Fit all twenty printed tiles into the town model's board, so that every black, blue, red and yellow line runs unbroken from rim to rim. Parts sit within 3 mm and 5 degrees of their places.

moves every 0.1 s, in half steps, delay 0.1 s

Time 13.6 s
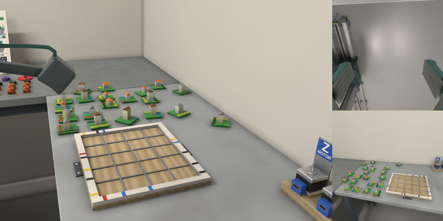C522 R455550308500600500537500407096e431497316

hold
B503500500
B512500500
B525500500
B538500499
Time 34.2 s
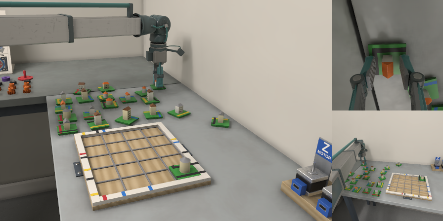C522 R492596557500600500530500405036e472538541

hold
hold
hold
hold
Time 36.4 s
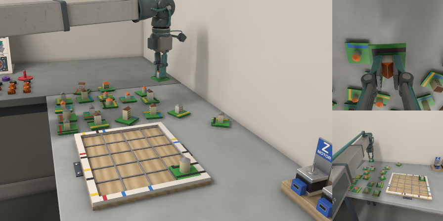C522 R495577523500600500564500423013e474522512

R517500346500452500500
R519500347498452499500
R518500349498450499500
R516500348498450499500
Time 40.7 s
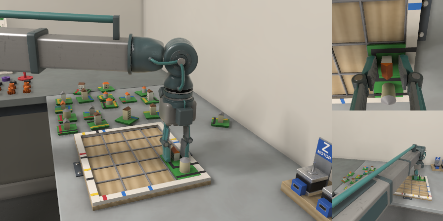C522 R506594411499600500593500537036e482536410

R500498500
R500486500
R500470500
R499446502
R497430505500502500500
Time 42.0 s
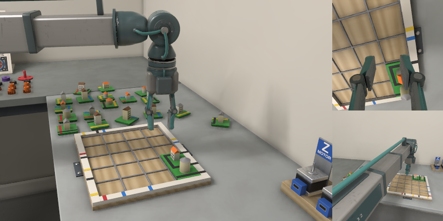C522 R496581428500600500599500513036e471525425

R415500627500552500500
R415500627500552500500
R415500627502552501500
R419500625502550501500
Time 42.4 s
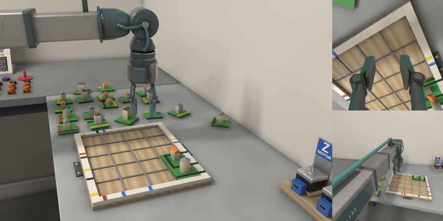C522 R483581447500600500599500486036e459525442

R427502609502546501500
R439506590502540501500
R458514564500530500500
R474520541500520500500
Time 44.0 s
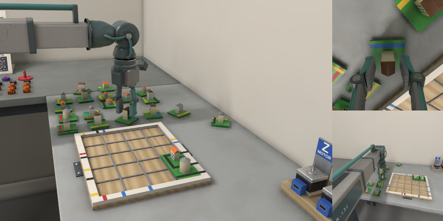C522 R470593473500600500589500454036e447535463

R500516500
hold
hold
hold
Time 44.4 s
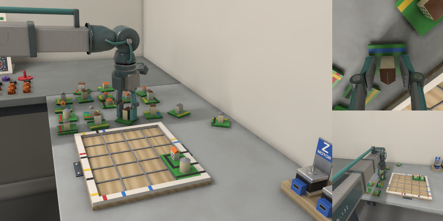C522 R470596473500600500589500454036e447538463

R500500500500500500464
hold
hold
hold
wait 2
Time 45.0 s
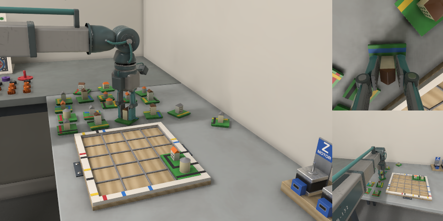C522 R470596473500600500589500454018e447538463

hold
hold
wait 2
R500486500
R500468500
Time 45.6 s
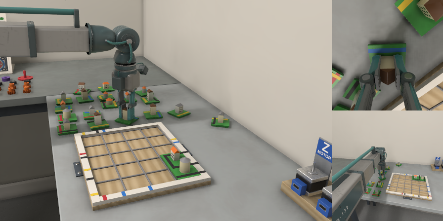C522 R470596473500600500589500454017e447538463

R501434498
R504410493500496500500
R514404478500488500500
R526416459500478500500
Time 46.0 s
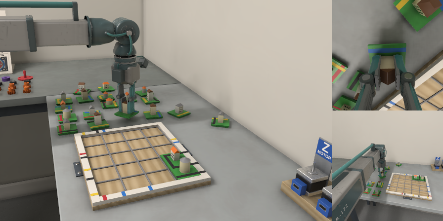C522 R470588473500600500589500454017e447531463

R545446431500462500500
R563472406500450500500
R575488383500442500500
R582496374500438500500
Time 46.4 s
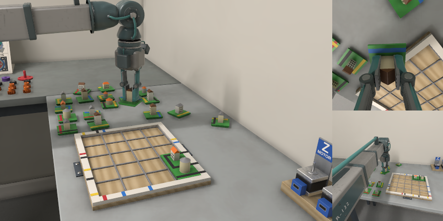C522 R476578464500600500595500469017e452522456

R585498368500436500500
R586500366500434500500
R584500370498434499500
R578502376498438499500
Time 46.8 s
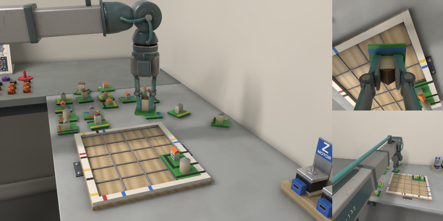C522 R488577445500600501600500501017e464522439

R565508397498446499500
R551518420498458499500
R532542451500472500500
R516560474
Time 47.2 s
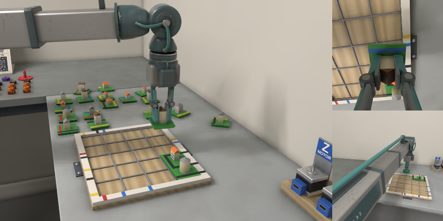C522 R498578427500600500595500531017e474523424

R506564489
R502556496
R501536498
hold
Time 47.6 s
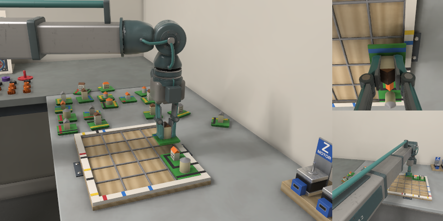C522 R500587424500600500593500537017e476530421

hold
hold
hold
R500506500
R500512500
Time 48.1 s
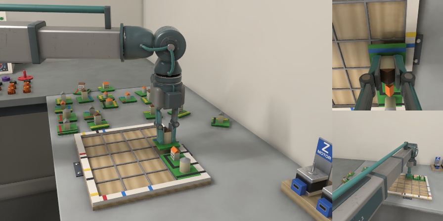C522 R501589424500600500593500537017e476532421

R500518500
R500518500
R503518499
R503516499
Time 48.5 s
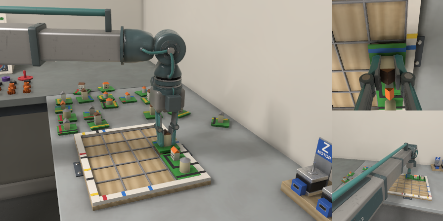C522 R501592424500600500593500537017e476534421

hold
R503506499
hold
hold
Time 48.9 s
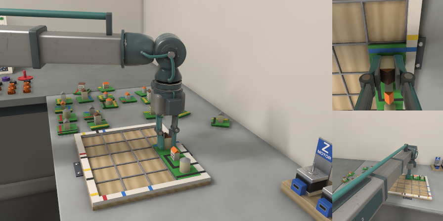C522 R501593424500600500593500537017e476536421

R501502498500500500519
hold
R500502500
hold
hold
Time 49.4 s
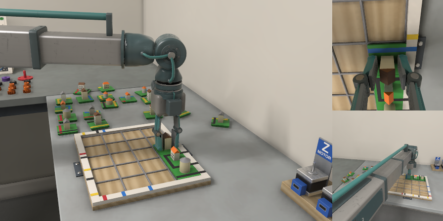C522 R501594424500600500593500537035e476536421

hold
R500494500
R500482500
R500460500
R499436502
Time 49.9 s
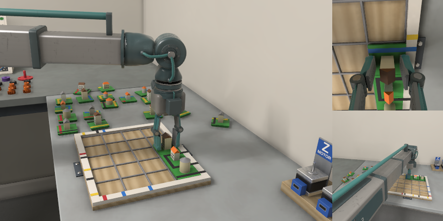C522 R501593424500600500593500537036e476535421

R492430507500504500500
R479440518500512500500
R458462537500522500500
R435480556500534500500
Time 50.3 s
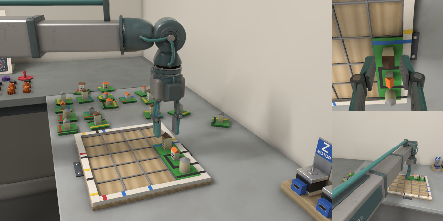C522 R500584425500600500593500536036e475527422

R414492574500542500500
R400498588500548500500
R392500595500550500500
R388500597500552500500
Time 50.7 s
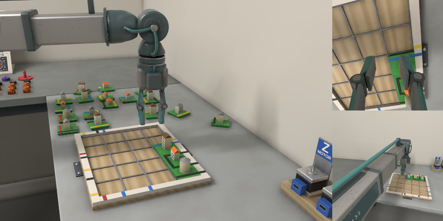C522 R489581435500600500599500517036e464525430

R385500598500552500500
R385500598502552501500
R385500600502552501500
R387500599502554501500
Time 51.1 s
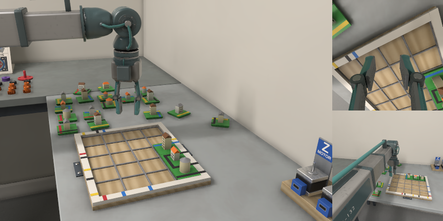C522 R472581450501600500599499489036e448525443

R387500599502554501500
R385500598502554501500
R385500598501552503500
R385500600499552502500
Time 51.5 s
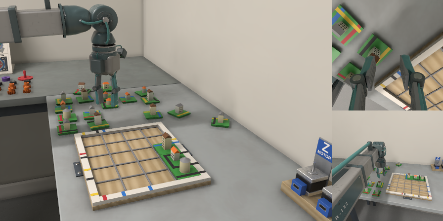C522 R455581465501600500593500462036e432525456

R387500599499552502500
R385500598500554500500
R385500598502554501500
R385500598502554501500
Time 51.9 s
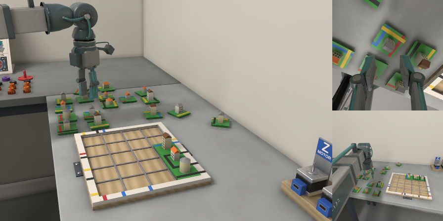C522 R438581481500600499579499438036e417525468

R387500599502552501500
R388500597502552501500
R396500590502550501500
R410502577502546501500
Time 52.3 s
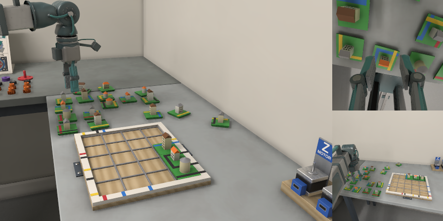C522 R421581496500600500559500419036e402525480

R431508559502536501500
R455518539502524501500
R473520522500514500500
R487516511
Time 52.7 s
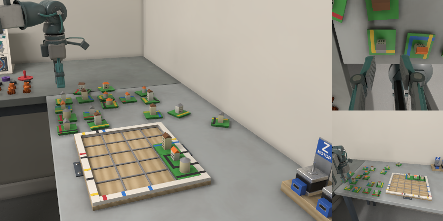C522 R409582507500600500540500408036e392526489

hold
hold
hold
hold
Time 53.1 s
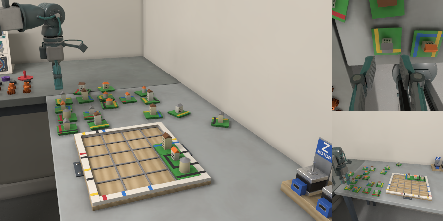C522 R407584508501600500537500407036e390528490

R505514503
R513530505
R517550507
R517558507
R511554506
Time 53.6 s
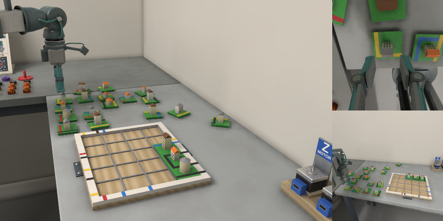C522 R409587509500600500537500407036e392531490

R505542503
R504526502
R502516501
hold
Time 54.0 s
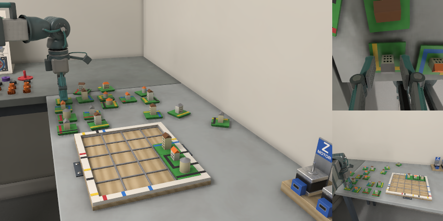C522 R410595509500600500537500407036e393537491

hold
hold
R500500500502500501464
hold
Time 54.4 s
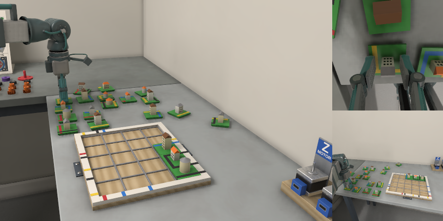C522 R410596510500600500537500407036e393537491

hold
hold
hold
hold
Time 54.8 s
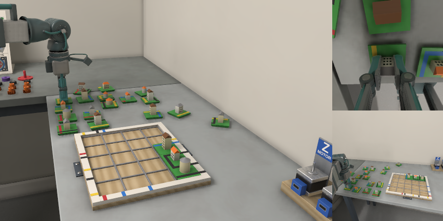C522 R410596510500600501538501407016e393537491

hold
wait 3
R500486500
R500470500
R501438498
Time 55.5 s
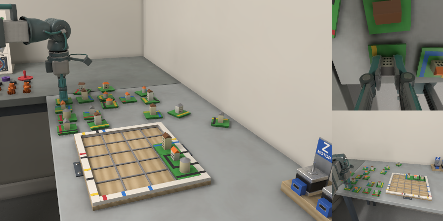C522 R410595510500600501537501407016e393537491

R503414495500498500500
R515408485498490499500
R533416472498482499500
R558442454499468502500
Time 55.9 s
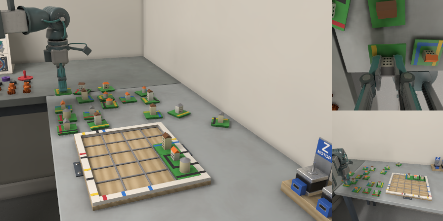C522 R411585509500600501538501408016e393528490

R581466436499456502500
R599486419500448500500
R611496409500442500500
R615498405499440497500
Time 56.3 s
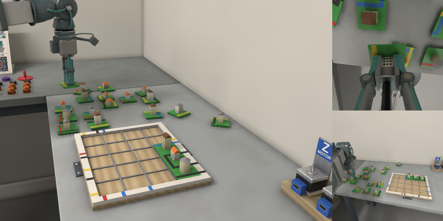C522 R421577501499600501556501417016e403522484

R617500401498440499500
R619500402498440499500
R619500402498440499500
R619500402500438500500
